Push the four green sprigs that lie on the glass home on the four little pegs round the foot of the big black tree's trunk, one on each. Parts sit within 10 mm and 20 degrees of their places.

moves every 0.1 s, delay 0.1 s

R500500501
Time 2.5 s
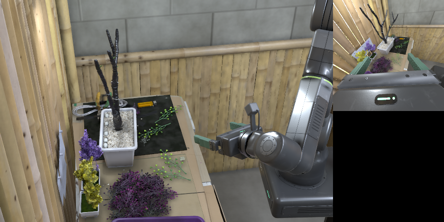C536 R528698495447538576584507554110e597620512

B500495499
B499484497
B499469494
B498455492
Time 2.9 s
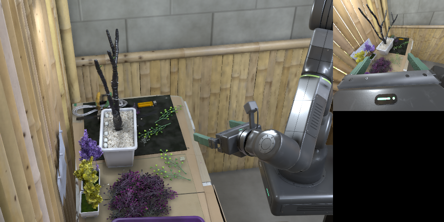C536 R528698500448537577584506554110e597620515

B498447490
B498444490
B498446490
B498454491
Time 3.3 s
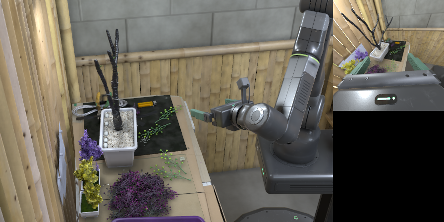C536 R527698527450538578585507551110e597620537

B499465493
B499480496
hold
hold
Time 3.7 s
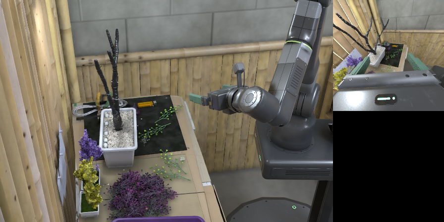C536 R527698543452538579586507550110e597620554

hold
hold
hold
hold
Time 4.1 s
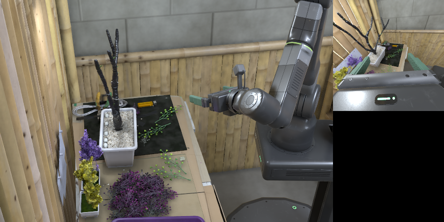C536 R527698541451538579586507550110e597620553

hold
R493498509497505497460
R484496518493510493460
R477494525490513490460
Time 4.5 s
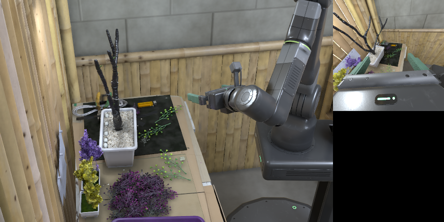C536 R525698543457542580589505545110e596620554

R474493528487514489500
R470492532485515489460
R466491535483516489500
R463491535482515491500
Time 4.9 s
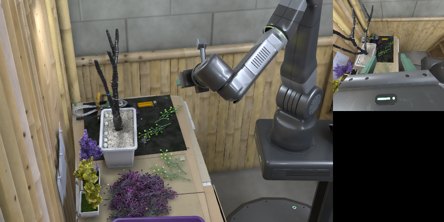C536 R513695556484563576597496524070e592620559

R463491535481514493500
R462492535480512495500
R461493534480510498500
R459494532479509500500
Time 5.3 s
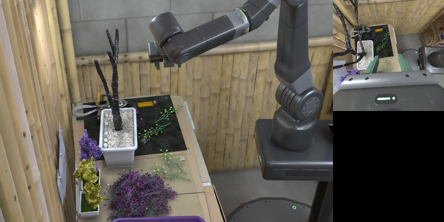C536 R496691571505584554599491506055e581622562

R457495530479508502500
R454498527479506504500
R452500523480504504500
R451502519480503505500
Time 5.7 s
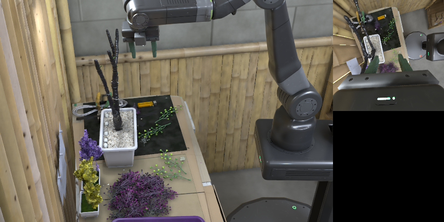C536 R479690583507596528600493497055e567626568

R452506515481502505500
R462511510485500504500
R473517505489499503500
R486520501494500502500
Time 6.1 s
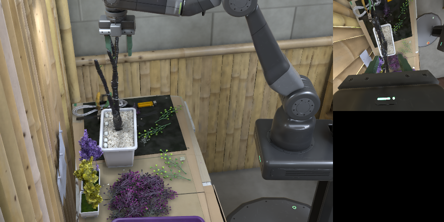C536 R458693590502600500600498496055e549635575

R496520499
R501512499500500501500
R502503499
hold
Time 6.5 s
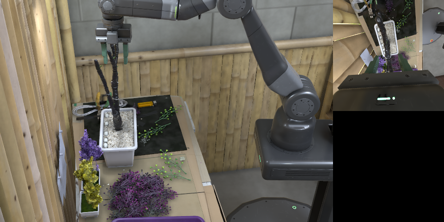C536 R455701590500600495600500496055e546637576

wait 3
R502499500
R502498500
hold
hold
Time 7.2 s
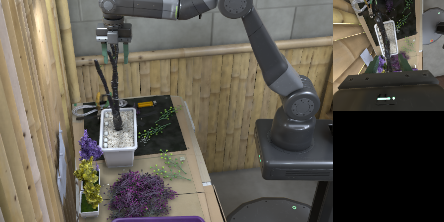C536 R455700590500600495600500496055e546637576

hold
R499507500
R496515500
R496520500500499500500
R498522500
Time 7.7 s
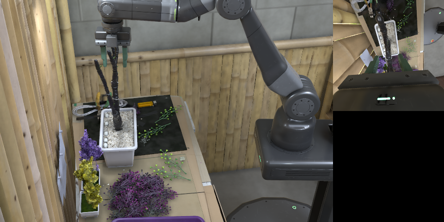C536 R453705590500600495600500496055e545638576

R500521500
R500518499
R500514499
R501511499
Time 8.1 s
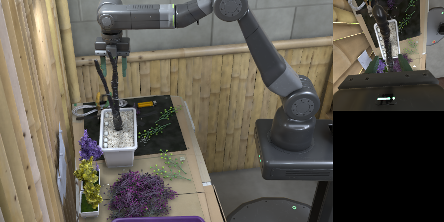C536 R453714590500600495600500497055e543639576

hold
hold
R501499500500500500460
R501500500500500500460
R501500500500500500460
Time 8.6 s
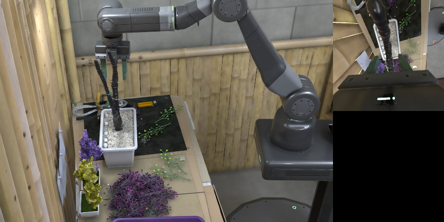C536 R453716590500600495600500497055e543640576

hold
hold
R501499500500500500466
hold
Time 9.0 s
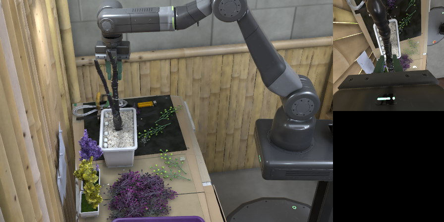C536 R453716590500600495600500497017e543640576

R500499500
hold
hold
hold
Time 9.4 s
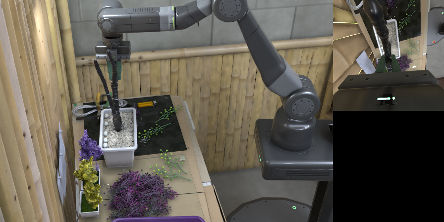C536 R453716590500600495600499497017e543640576

R500496500
R500492500
R500487500
R501482500
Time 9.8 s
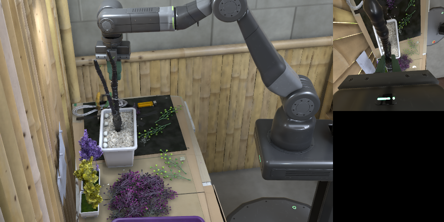C536 R453716590501600495600499497017e543640576

R501477500
R502475500
R502480500
hold
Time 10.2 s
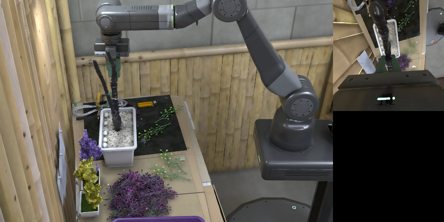C536 R453714590501600495600499497017e543639576

hold
hold
hold
R500503500
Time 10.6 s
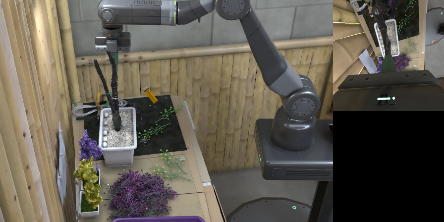C536 R453708590499600495600500497000e544638576

hold
hold
hold
hold
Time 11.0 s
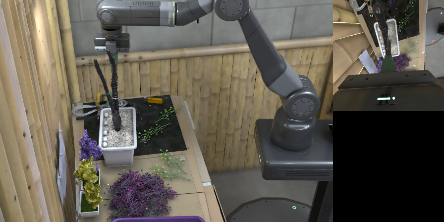C536 R453709590500600495600500497000e544639576

hold
hold
hold
hold
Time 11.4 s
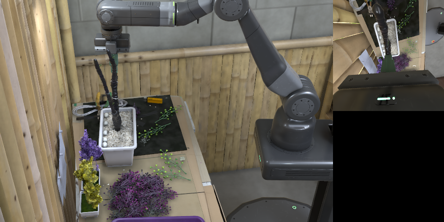C536 R453709590500600495600500497000e544639576

hold
hold
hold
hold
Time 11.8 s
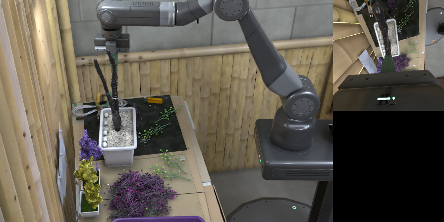C536 R453709590500600495600500497000e544639576

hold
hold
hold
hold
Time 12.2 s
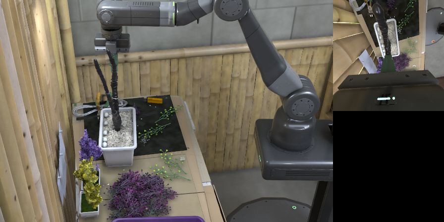C536 R453709590500600495600500497000e544639576

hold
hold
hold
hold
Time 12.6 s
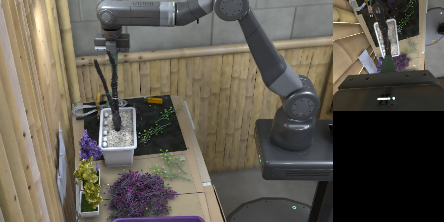C536 R453709590500600495600500497000e544639576

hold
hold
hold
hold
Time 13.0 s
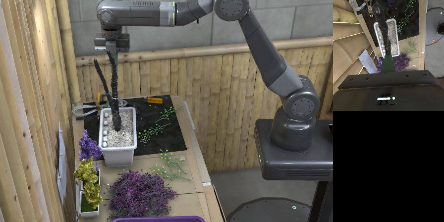C536 R453709590500600495600500497000e544639576

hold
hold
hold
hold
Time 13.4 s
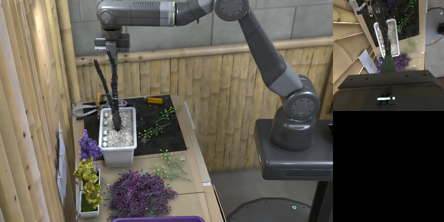C536 R453709590500600495600500497000e544639576

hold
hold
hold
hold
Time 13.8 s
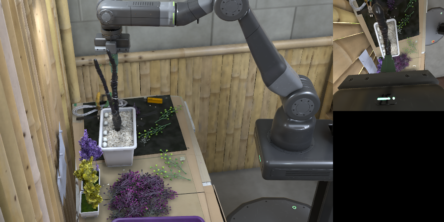C536 R453709590500600495600500497000e544639576

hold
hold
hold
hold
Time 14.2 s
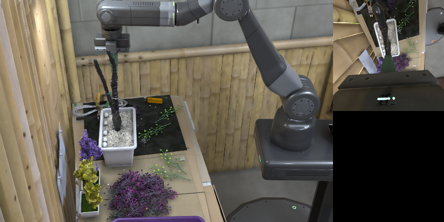C536 R453709590500600495600500497000e544639576

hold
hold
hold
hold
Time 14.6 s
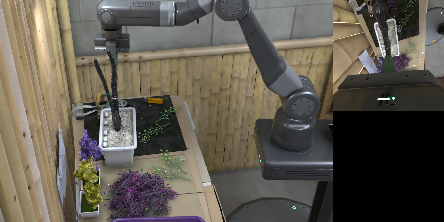C536 R453709590500600495600500497000e544639576

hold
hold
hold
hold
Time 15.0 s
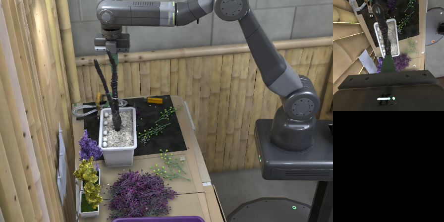C536 R453709590500600495600500497000e544639576

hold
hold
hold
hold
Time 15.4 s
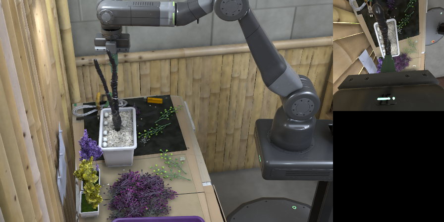C536 R453709590500600495600500497000e544639576

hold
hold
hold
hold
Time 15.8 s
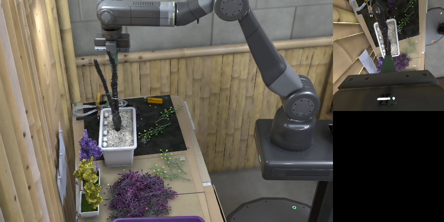C536 R453709590500600495600500497000e544639576

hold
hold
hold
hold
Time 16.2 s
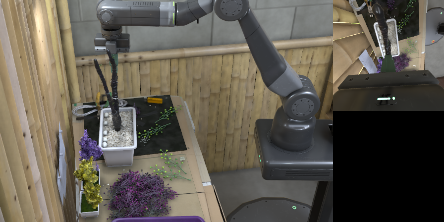C536 R453709590500600495600500497000e544639576

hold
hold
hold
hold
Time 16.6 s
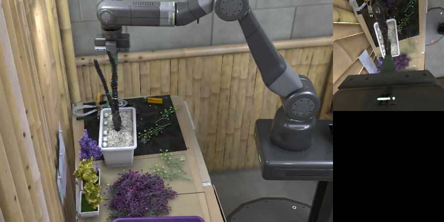C536 R453709590500600495600500497000e544639576

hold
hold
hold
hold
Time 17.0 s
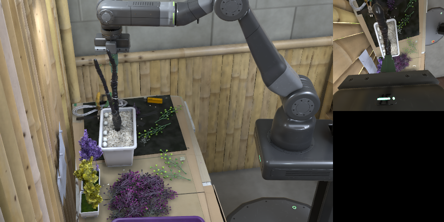C536 R453709590500600495600500497000e544639576

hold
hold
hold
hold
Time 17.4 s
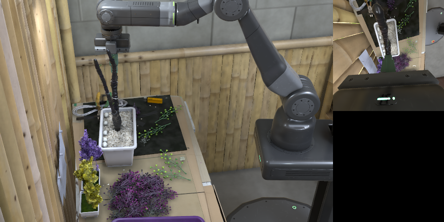C536 R453709590500600495600500497000e544639576

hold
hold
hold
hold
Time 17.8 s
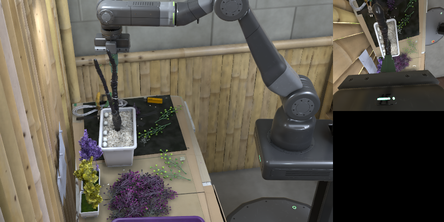C536 R453709590500600495600500497000e544639576

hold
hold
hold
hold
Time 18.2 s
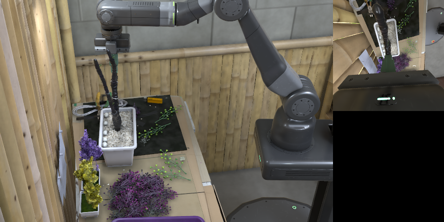C536 R453709590500600495600500497000e544639576

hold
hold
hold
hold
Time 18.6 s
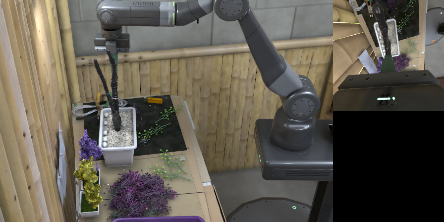C536 R453709590500600495600500497000e544639576

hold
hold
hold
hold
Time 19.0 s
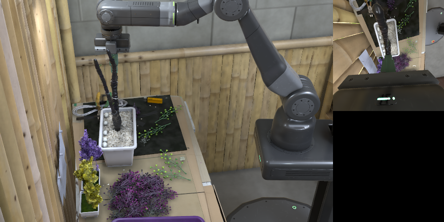C536 R453709590500600495600500497000e544639576

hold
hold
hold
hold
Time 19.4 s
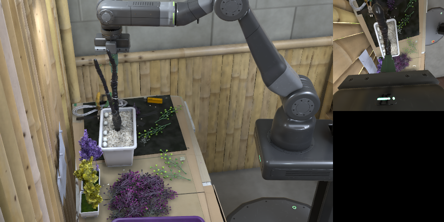C536 R453709590500600495600500497000e544639576

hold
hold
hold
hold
